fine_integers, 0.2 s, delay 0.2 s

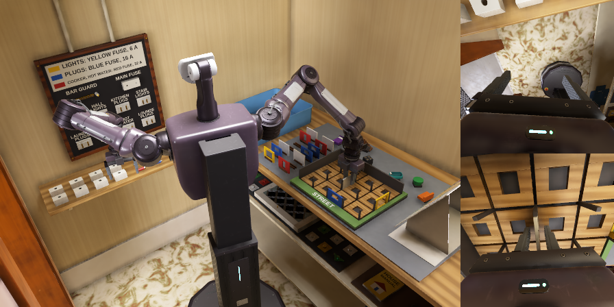R 98 -621 63, 0 0 -100, -96 -29 0, 29. L 443 350 151, 0 0 -100, 0 -100 0, 110. Base. Camera -1098 226 1189, 80 -20 -56, -30 -95 -8
9839,-62132,6300,-25203,18752,45,2905,44321,35038,15085,31412,-3,-33,11000,0,0,0

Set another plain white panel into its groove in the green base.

9817,-62177,6666,-25205,18750,41,2931,44329,35033,15090,31404,-3,-15,11000,-2,-4,2
